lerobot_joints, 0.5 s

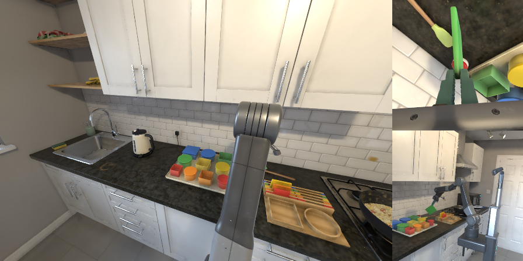R joints 11 35 69 8 48 121, 688 -159 233, 48 2 -88, -62 71 -33, 8. Torso joints 524. Base. Camera -79 24 691, 88 25 -40, 27 -96 0
{"j1.pos": 10.5, "j2.pos": 35.0, "j3.pos": 69.2, "j4.pos": 8.3, "j5.pos": 47.8, "j6.pos": 120.6, "grip.pos": 7, "t1.pos": 524.0, "forward.pos": 0.0, "left.pos": 0.0, "turn_left.pos": 0.0}

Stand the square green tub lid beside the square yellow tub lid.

{"j1.pos": 7.8, "j2.pos": 38.6, "j3.pos": 71.5, "j4.pos": -24.8, "j5.pos": 58.2, "j6.pos": 110.1, "grip.pos": 0, "t1.pos": 524.0, "forward.pos": 0.0, "left.pos": 0.0, "turn_left.pos": 0.0}
